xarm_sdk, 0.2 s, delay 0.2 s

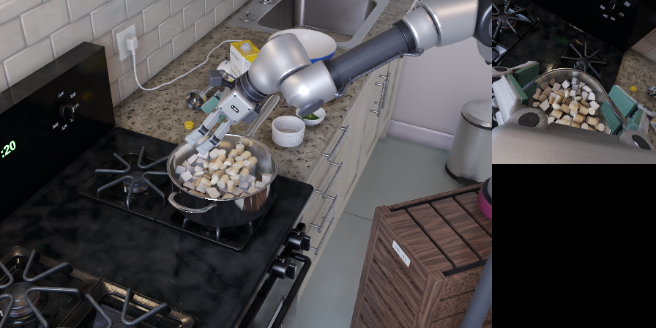R 458 672 209, 35 57 -74, 85 -52 -1, 112. Camera -499 938 879, 74 -28 -61, -34 -94 2
arm.set_servo_cartesian([458.3, 672.0, 209.0, -179.3, -42.0, 57.9])
arm.set_gripper_position(847)

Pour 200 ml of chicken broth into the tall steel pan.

arm.set_servo_cartesian([517.3, 673.6, 221.8, -179.9, -47.2, 59.2])
